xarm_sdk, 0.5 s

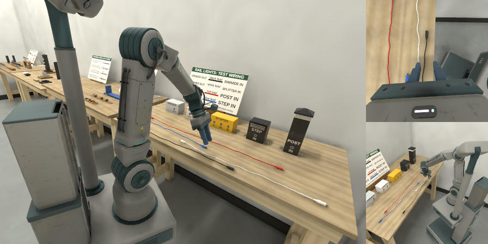R 421 88 105, 23 -37 -90, -85 -53 1, 32. Base. Camera -31 -499 519, 43 80 -41, 89 -45 5
arm.set_servo_cartesian([421.1, 88.2, 105.2, 179.7, -25.9, -57.8])
arm.set_gripper_position(248)
base.move(0.0, 0.0, 0.0)

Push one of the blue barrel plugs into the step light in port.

arm.set_servo_cartesian([455.3, 180.8, 76.5, 180.5, -30.4, -69.2])
base.move(-0.1, 0.0, 0.0)
